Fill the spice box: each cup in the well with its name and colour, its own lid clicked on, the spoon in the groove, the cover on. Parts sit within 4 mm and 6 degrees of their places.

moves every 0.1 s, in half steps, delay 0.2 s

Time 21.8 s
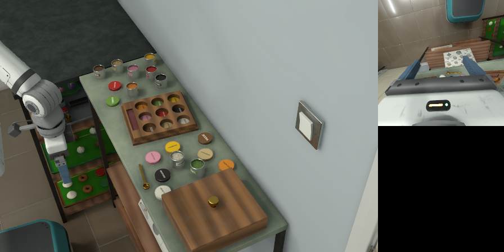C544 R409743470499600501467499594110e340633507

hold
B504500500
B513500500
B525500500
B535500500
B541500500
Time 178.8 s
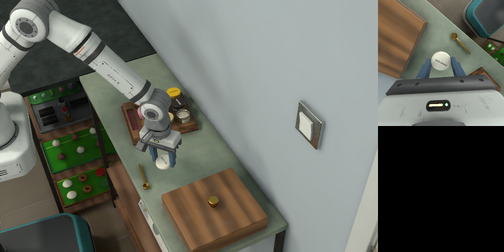C544 R473773504502600505410500543049e402654516

R522498611505502497500
R523500613507502498500
R522500611507502498500
R522500611507502498500
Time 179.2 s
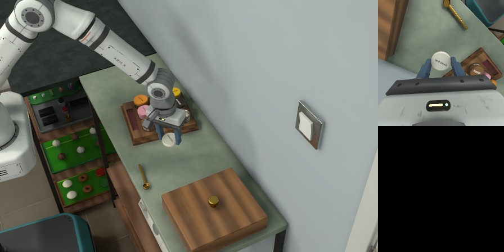C544 R478772526504600508410500544049e403654526

R523500613505502497500
R523498613505502497500
R520502607507502498500
R517504598507502498500
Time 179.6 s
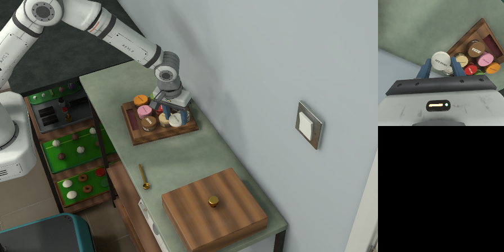C544 R483772548506599511411500546049e405656536

R514510572
R510512546
R505512519
R501508506
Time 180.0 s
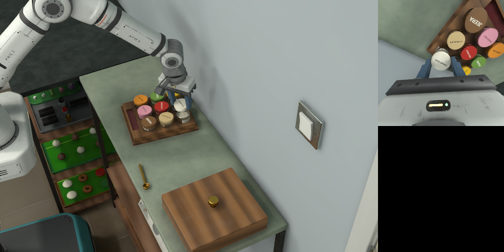C544 R486774564507599513411500546049e407660543

R498506499
hold
hold
hold
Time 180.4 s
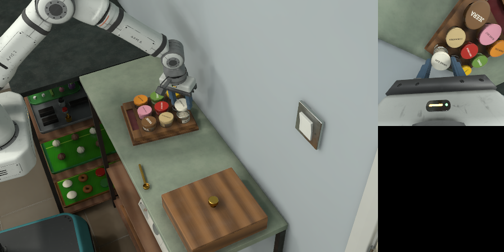C544 R486776565507599514411500546049e408661543

R500526497
R498550496
R498552496
R500528500
R502510504
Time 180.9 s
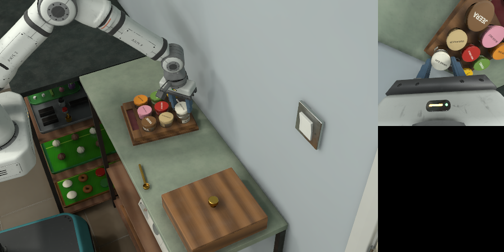C544 R486782564507599514411500546049e411664544

R505504509
R505504509
R500506503
R500510500
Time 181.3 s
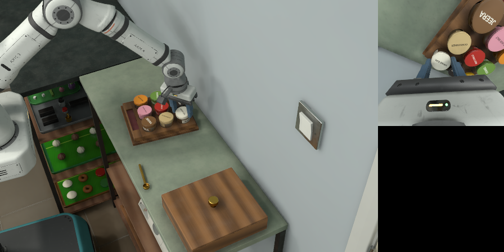C544 R486785565507599514411500546049e412665545

R498514499
R498510499
hold
R498508499
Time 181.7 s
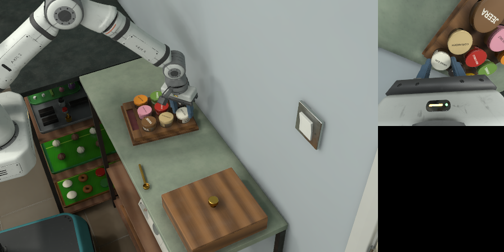C544 R486786565507599514411500546049e412666545

R498508499
hold
R498508499500500500510
R498508499500500500508
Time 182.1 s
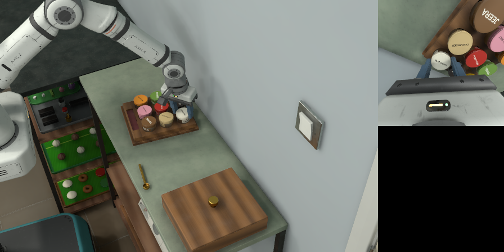C544 R486786565507599514411500546049e412666545

hold
hold
hold
hold
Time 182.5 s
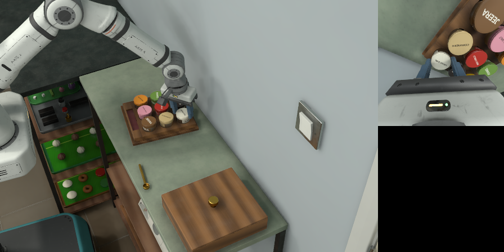C544 R486786565508599514411501546049e412666545

hold
hold
R500490500496500502500
R500478500489500507500
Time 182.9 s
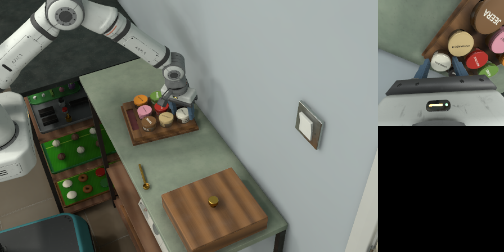C544 R486787565507599514411500546057e413666545

R502474501483502509500
R500482500480502509500
R500494500484500508500
hold
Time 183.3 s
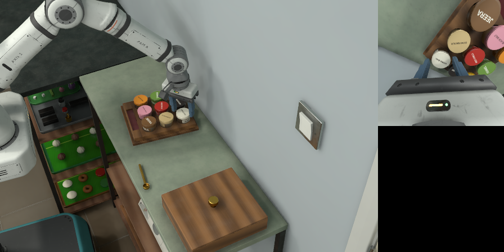C544 R486783565502600504412500547057e412667547

hold
hold
R499500502500500500475
hold
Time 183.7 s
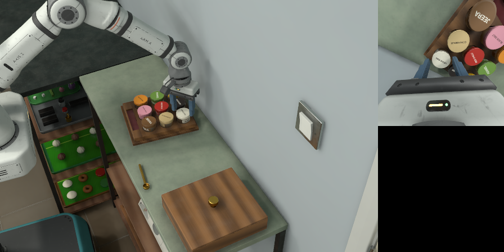C544 R486783565500600500412500547057e413667548

hold
hold
hold
hold
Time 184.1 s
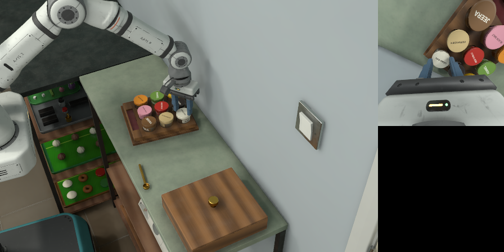C544 R486783565500600500412500547032e413667548

R498504499
R500512500
R500522500
R500530500
R502534501
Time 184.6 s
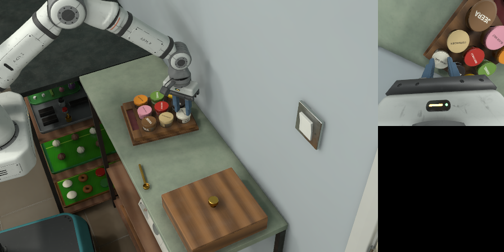C544 R486784565500600500412500547032e414668548

R502534501499500502500
hold
hold
R500508500
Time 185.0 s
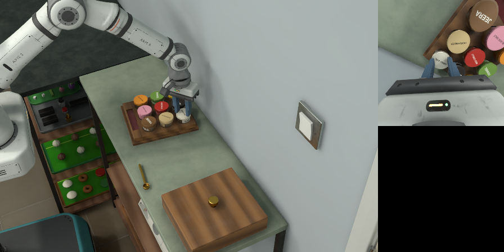C544 R486785565500600500412500547032e414669549

R498486496500498500490
R489478476500490500500
R474478452500482500500
R467488436500478500500
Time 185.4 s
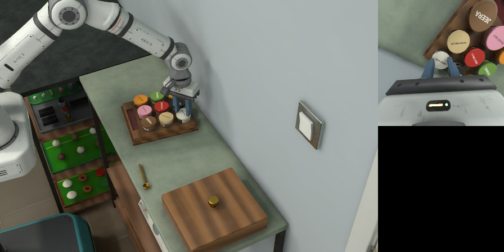C544 R486783564499600500411500546031e412667547

R466496430500476500500
R461496421498472499500
R452496409498468499500
R450498402500464500500
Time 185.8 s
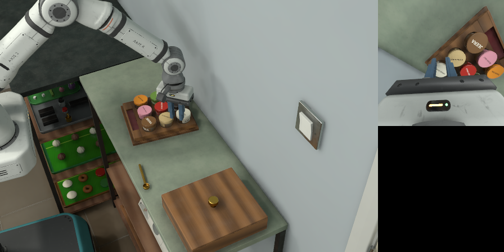C544 R479781552500600500405500531022e408660540

R450500399500464500500
R451500400499464502500
R449502401499464502500
R450504402499464502500
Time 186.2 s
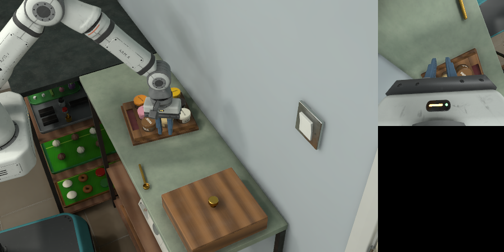C544 R469781532500600500400500507022e403654530

R450508402498464499500
R454520410498466499500
R460532422499472502500
R476536450499482502500
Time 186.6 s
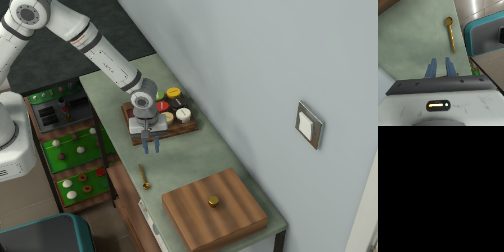C544 R459782513501600500402501482022e399651520

R490534474499490502500
R498524493
R498514499
R500506500
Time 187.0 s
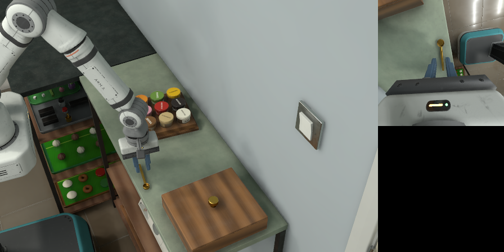C544 R455789504500600500404500471022e401654516

hold
hold
hold
R497518500
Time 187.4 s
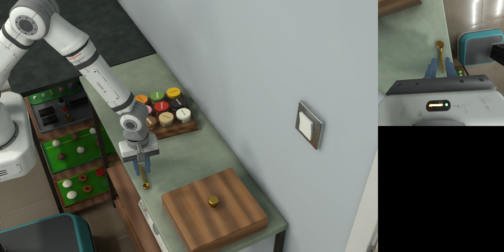C544 R455790504500600500404500471022e402655516

R497534500
R498540499
R498530499
R498516499
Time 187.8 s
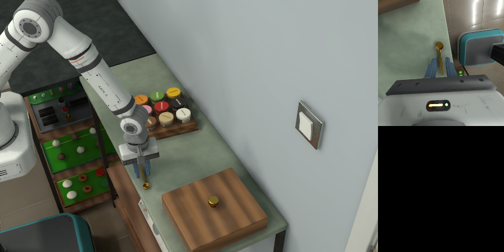C544 R454795504499600500404499471022e405657515

hold
hold
R500500500500500500478
hold
hold
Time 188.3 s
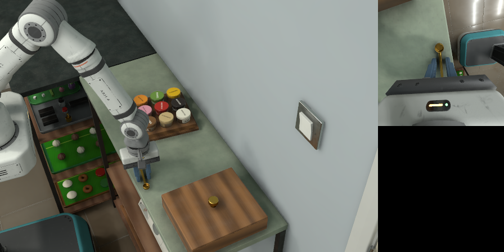C544 R454797503500600500404500471022e406659515

hold
hold
hold
hold
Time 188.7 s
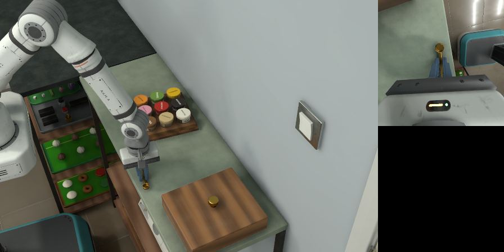C544 R454797503500600500404500471007e406659515

hold
R499478502
R498454506
R495432519
R491426537
R487432558
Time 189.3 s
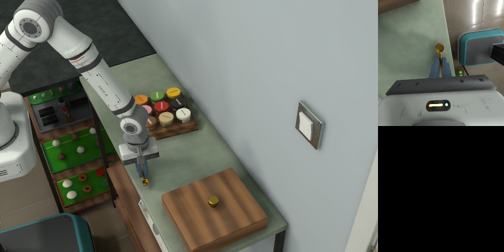C544 R454790505500600500404500471007e401654516

R483446576
R480466594
R480482606
R476494614
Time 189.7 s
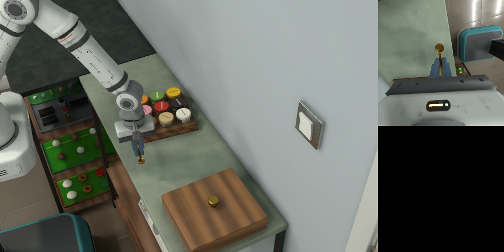C544 R451779519500600499404500471007e393646525

R477498617
R475500615
R476500614503498500500
R479502611
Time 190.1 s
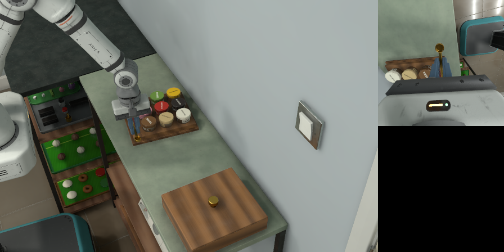C544 R447778542500600499404499471007e390644536

R481506602
R485510577
R490514548
R495512522
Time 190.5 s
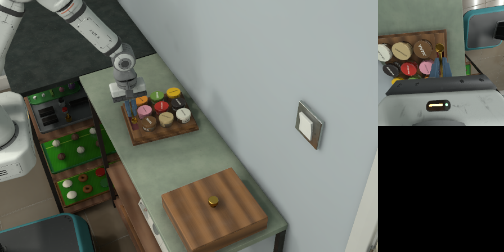C544 R443779562500600499405500470007e389645546

R499510507
hold
hold
hold
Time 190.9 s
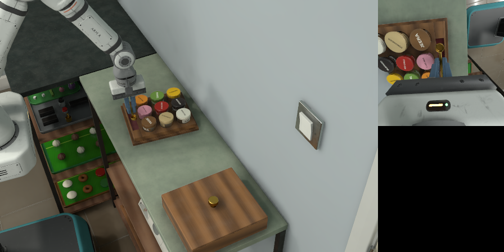C544 R442781565500600500405500470007e390646548

R498500499
hold
R500508500
R500522500
R500536500
R500542500
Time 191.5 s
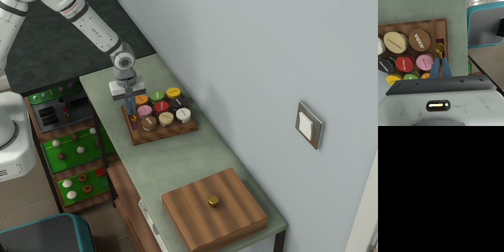C544 R442783565500600500405500470007e391647548

R500538500
R500528500
R500516500
hold
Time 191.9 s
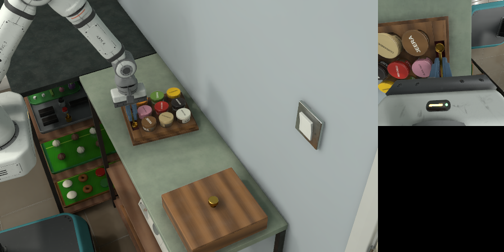C544 R442790565500600500405500470007e396651550

hold
R500500500500502500510
R500500500500502500507
hold
hold
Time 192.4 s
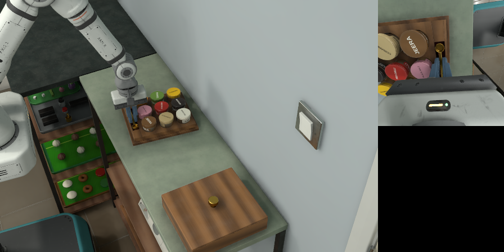C544 R442791565500600500404500471007e397652550

R498496499
R500478497
R502454494500502500534
R508432486500506500500
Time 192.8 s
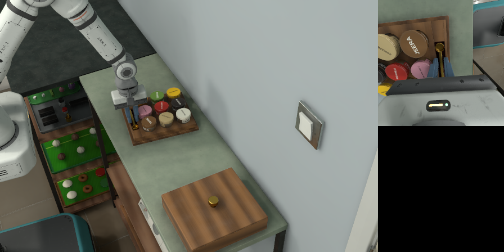C544 R442791565500600500404500471014e396651550

R515422474500510500500
R532426454500518500500
R544438435500526500500
R555462418500534500500
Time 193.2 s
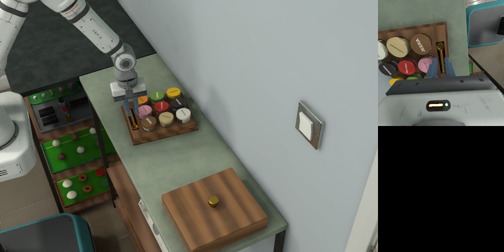C544 R444777561500600500403500476027e388644544

R560478408500538500500
R564492403500540500500
R567496402498540499500
R566500404497540500500
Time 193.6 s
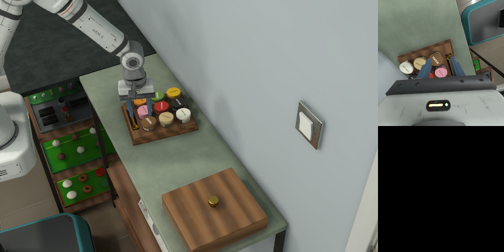C544 R455770545500600501400500499048e391645535

R566500404498538499500
R564500403500538500500
R565500401500540500500
R565500401498540499500
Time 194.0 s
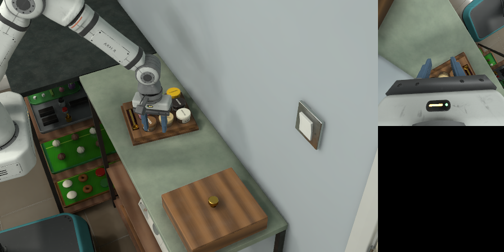C544 R468770525500600500404500526048e398650527

R564500403498540499500
R564498403498540499500
R566498404500540500500
R566500404500540500500
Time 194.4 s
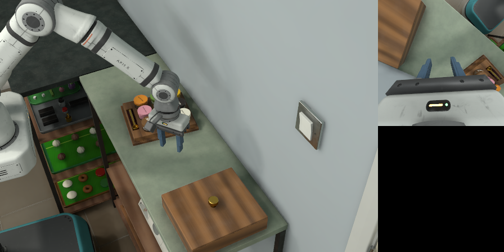C544 R481770505500600500415500552048e406659517

R564500403498540499500
R564498403498540499500
R566498404498538499500
R563502407501538498500
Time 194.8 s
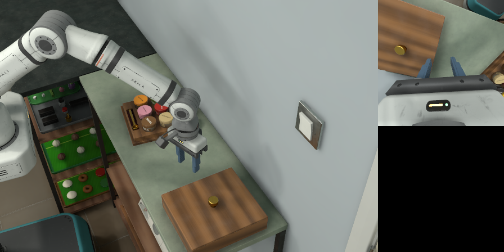C544 R494770486500600500432500574048e415671507

R558506413500536497500
R543510432498526499500
R529512460498516499500
R515512481500508500500
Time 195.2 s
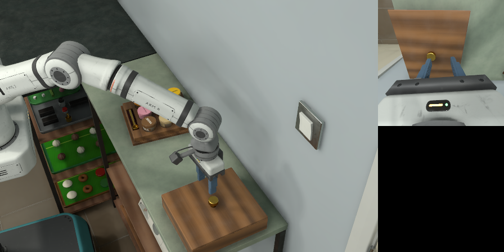C544 R506771468500600500453500588048e422689498

R505508494
hold
hold
hold
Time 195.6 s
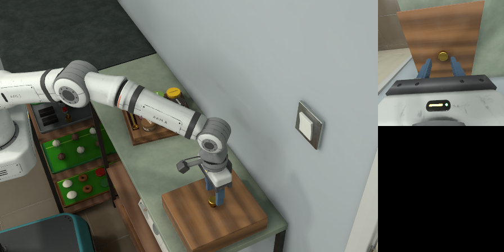C544 R509773464499600500458500591048e424694497

R500500500
R499502502
R496512505
R494524508500498500500
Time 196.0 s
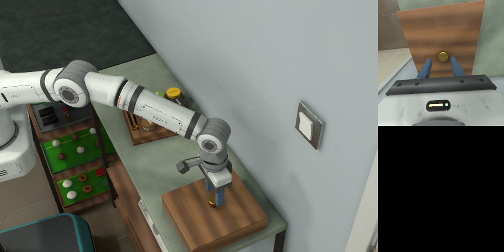C544 R509773464500600500458500591048e424694497

R494536508
R498540503
R499534502
R500524500
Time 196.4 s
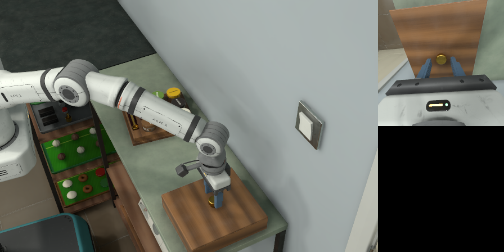C544 R508780465500600500457500590048e424694497

hold
R500504500
hold
R500500500500500500469
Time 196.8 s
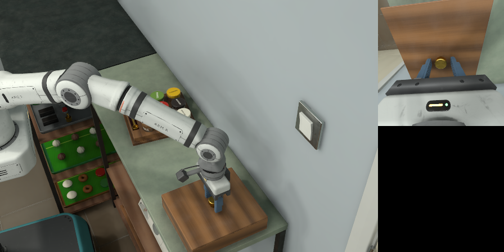C544 R508783465500600500457500590048e425696497

hold
hold
hold
hold
hold
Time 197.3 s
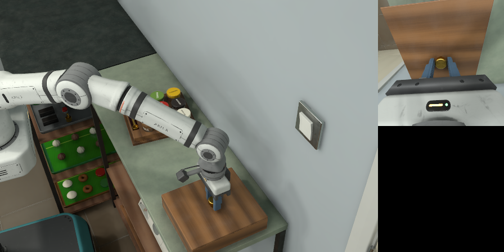C544 R508783465500600500457500590029e425696497

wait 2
R499476502
R495452506
R490422523
R479410542
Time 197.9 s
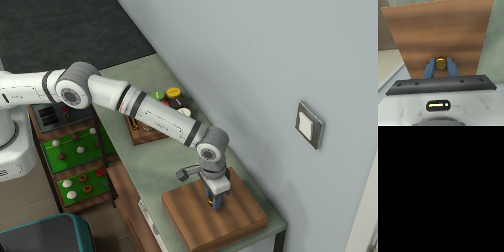C544 R508779466500600500457500590029e424693498

R474420566498502499500
R464444584500504500500
R457470599500504500500
R454484606502504501500
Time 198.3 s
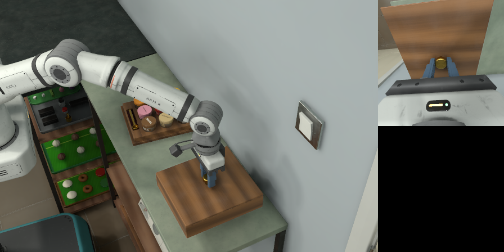C544 R503765478500600500458501591029e418677505

R452492612500504500500
R452496615502504501500
R451496614500504500500
R452498612502504501500
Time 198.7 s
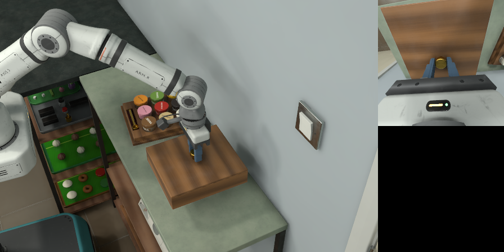C544 R494763500500600499461501592029e411663516

R452496612
R452498612502504501500
R452496612500504500500
R452498612500504500500
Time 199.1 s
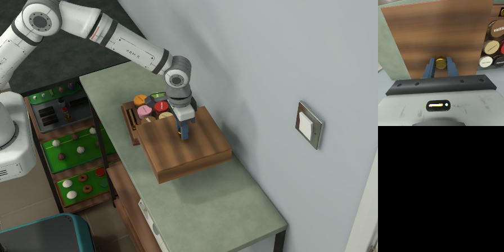C544 R485763522500600500464500593029e404656527

R453496614500504500500
R453498614502504501500
R452498612502504501500
R452498612
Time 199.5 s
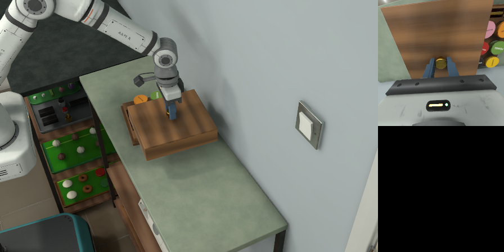C544 R475763545500600499467501594029e399651537

R454498609501504498500
R458502602
R466506575502504501500
R480510548
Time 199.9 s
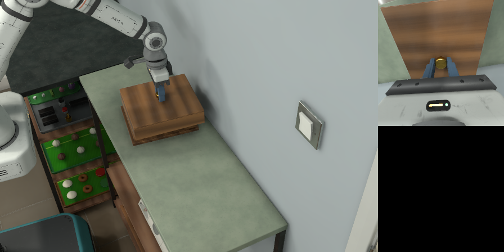C544 R466764567500600500470501595029e394648547

R491510521
R497508508
hold
R498500499
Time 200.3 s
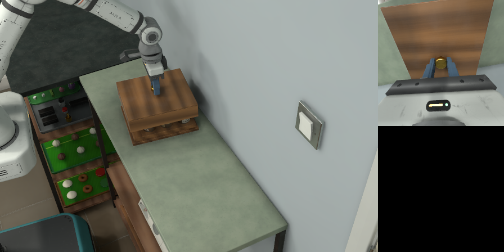C544 R464766574500600500471500596029e394649550

hold
hold
hold
R501518498
R503538500
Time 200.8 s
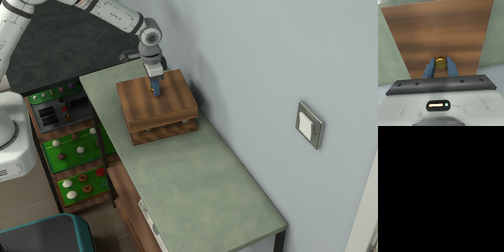C544 R464767574500600500471500596029e394649550

R502546501
R500538500
R498528499
R498524499
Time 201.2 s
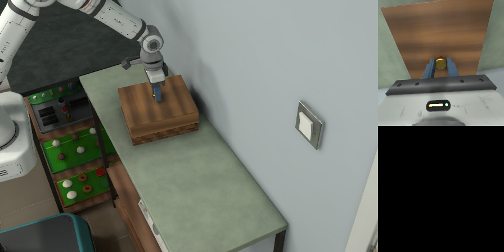C544 R464775574500600500471500596029e398653551

R502520501
R499518502
hold
R498504499
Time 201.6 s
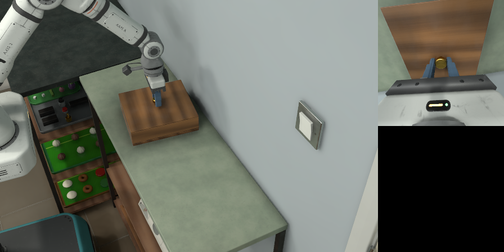C544 R464779574500600500471500596029e400655552

hold
hold
R498506499500500500521
hold
hold
